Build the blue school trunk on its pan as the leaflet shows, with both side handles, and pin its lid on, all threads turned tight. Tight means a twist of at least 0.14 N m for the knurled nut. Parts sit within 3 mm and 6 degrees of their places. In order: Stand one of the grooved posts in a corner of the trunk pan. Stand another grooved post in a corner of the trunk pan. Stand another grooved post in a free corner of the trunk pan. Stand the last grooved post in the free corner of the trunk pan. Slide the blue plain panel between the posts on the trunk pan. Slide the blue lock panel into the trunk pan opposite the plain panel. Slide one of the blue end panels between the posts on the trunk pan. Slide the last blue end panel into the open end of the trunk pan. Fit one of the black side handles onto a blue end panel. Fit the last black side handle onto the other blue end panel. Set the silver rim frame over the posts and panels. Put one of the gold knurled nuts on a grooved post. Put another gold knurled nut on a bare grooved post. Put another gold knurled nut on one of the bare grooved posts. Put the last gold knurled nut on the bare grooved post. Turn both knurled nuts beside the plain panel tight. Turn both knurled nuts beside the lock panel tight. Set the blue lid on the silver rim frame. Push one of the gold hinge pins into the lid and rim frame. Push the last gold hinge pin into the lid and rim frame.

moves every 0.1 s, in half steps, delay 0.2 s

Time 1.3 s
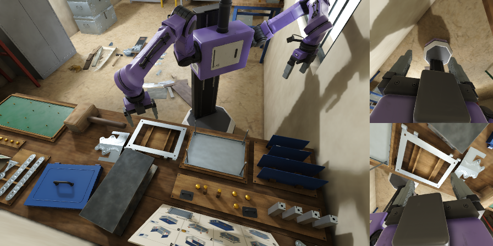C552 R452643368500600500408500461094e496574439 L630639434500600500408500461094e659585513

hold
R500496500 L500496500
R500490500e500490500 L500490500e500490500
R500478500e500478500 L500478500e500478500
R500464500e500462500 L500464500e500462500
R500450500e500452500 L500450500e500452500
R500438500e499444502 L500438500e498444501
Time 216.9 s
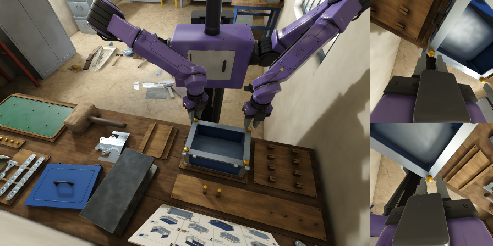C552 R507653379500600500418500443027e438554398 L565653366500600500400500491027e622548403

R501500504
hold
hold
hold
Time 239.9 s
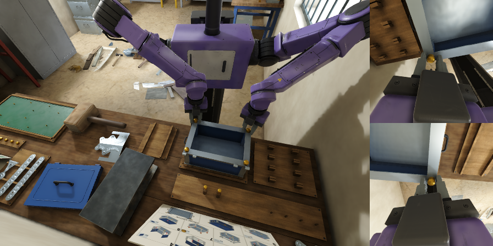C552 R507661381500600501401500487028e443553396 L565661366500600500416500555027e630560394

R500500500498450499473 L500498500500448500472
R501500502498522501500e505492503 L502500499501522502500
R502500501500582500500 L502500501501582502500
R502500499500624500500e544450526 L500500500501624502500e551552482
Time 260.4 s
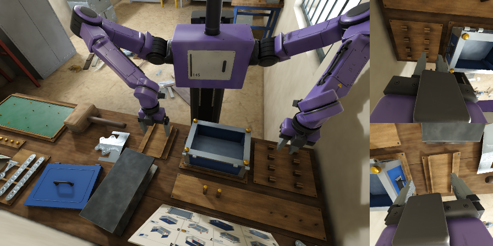C552 R461657360500599487402503518094e409565419 L586639327500600501405499532027e633563394

R342526435493496504500e457570538
R342526435493498504500e466564527
R342528435493498504500
R342528435493498504500
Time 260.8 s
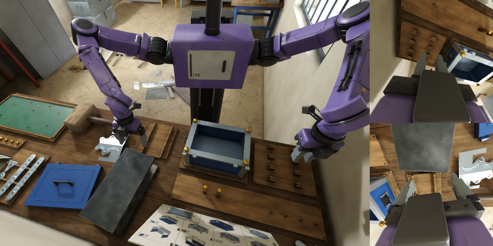C552 R437661349500599483401503515094e399577427 L590634318500600500400500509027e628561391

R342528433492496502500
R342528433490496503500
R342528433490496503500e499528469
R342528435491496505500
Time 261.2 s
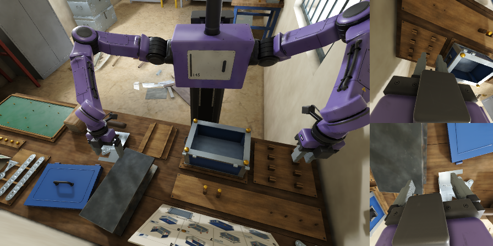C552 R415664340500598480401502514094e396585428 L591634317500600500400500509027e628561391

R342528433491496505500
R342528433489496505500
R343528431485494505500
R345528430481492506500
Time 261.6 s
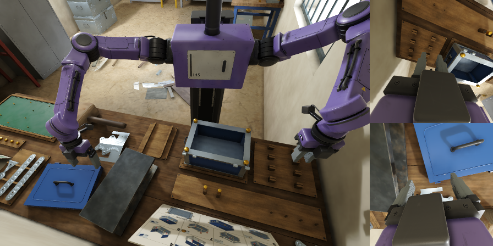C552 R388670328499597476401502511094e396588422 L590634318500600500400500509027e628561391

R371522441481492506500
R415514461
hold
hold
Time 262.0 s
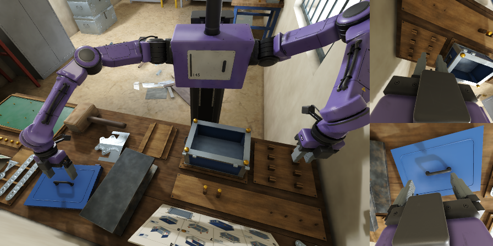C552 R365674318499595468400502507094e400595409 L590634317500600500400500509027e628561391

hold
R499500498499500502500
hold
hold
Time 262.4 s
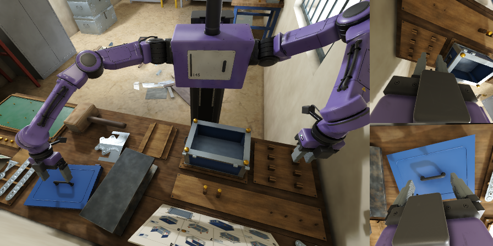C552 R362674317498594466400500506094e401598406 L591634318500600500400500509027e628561391

R497518497
R496536495500498500500
R496552495
R497554497
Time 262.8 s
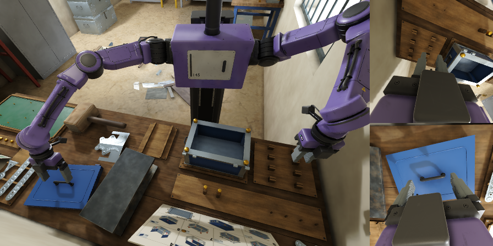C552 R362675316498594466400500506094e401598406 L591634318500600500400500509027e628561391

R499544498
R500528500
R500514500
R500504500500500500460
